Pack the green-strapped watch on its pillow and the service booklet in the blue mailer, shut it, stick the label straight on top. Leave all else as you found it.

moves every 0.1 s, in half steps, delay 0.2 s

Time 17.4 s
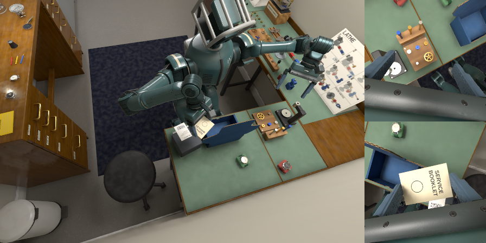C563 R531668333528592474431500427089e453661354 L636665378480587454408500539110e674662458

R564546552500538500500
R570558542499536497500
R571566533498532496500
R572574522499530497500
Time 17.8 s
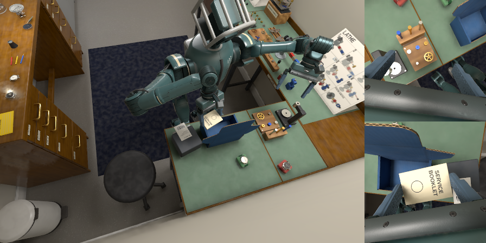C563 R543676345519592466415499448089e462655351 L636665378480587454408500539110e674662458

R571574514499528497500
R561564508499522497500
R546552506498516499500e558500487
R525528502498510499500e529496495
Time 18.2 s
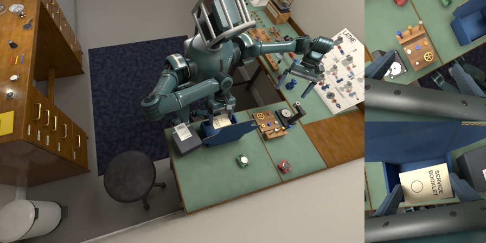C563 R558691349513591461406499467089e479653345 L636665378480587454408500539110e674662458

R509510501
hold
hold
hold
